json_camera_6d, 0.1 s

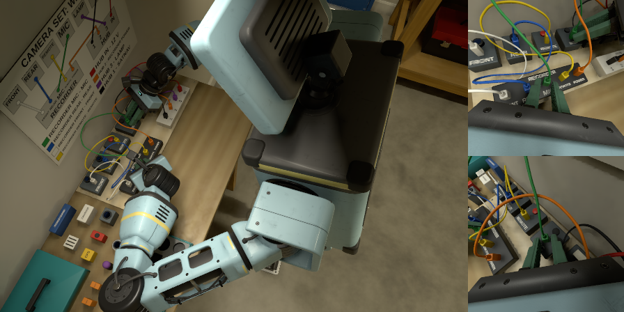R -338 -121 1209, -57 70 44, -63 -71 31, 21. L -284 27 1143, -46 -21 86, 78 -56 28, 21. Base. Camera 1113, 3 -42 -91
{"right": {"position": [-0.338, -0.121, 1.209], "rotation": [-0.526, 0.103, -0.844, -0.632, -0.711, 0.306], "gripper": 0.021}, "left": {"position": [-0.284, 0.027, 1.143], "rotation": [-0.428, -0.799, -0.422, 0.776, -0.565, 0.282], "gripper": 0.021}, "base": [0.000, 0.000, 0.000]}

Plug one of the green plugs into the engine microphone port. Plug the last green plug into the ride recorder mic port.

{"right": {"position": [-0.328, -0.134, 1.199], "rotation": [-0.524, 0.103, -0.845, -0.633, -0.711, 0.306], "gripper": 0.021}, "left": {"position": [-0.278, 0.029, 1.131], "rotation": [-0.428, -0.799, -0.422, 0.776, -0.565, 0.282], "gripper": 0.021}, "base": [0.000, 0.000, 0.000]}
